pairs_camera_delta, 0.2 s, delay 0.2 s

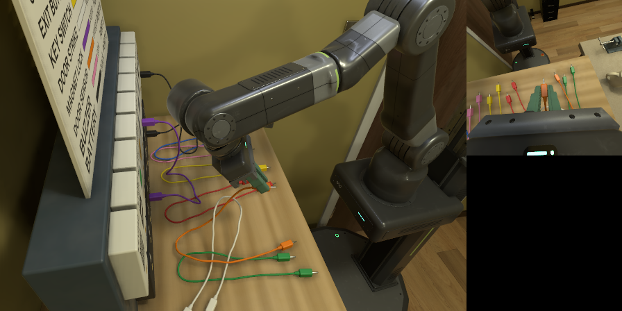R 57 55 656, 52 59 61, 7 69 -72, 13. Camera 643, 7 -73 -68

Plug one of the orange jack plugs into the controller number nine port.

position x=-23 y=-66 z=+22 rotation rx=-2.3 ry=+22.1 rz=+20.4 grip=-13
